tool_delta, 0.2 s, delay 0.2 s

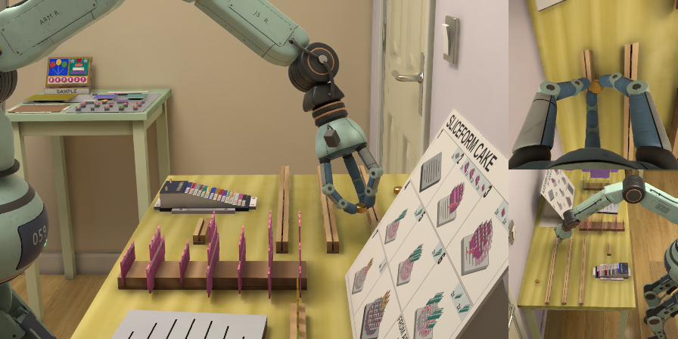R 177 394 1164, 31 89 -34, -67 46 58, 17, tips 0 -15 144, 18 8 145, -15 5 145. Base. Camera 463, -1 27 96, 100 2 0

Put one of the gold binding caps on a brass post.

R523588448498509511485t500500500i494499498m506500498 B500500500
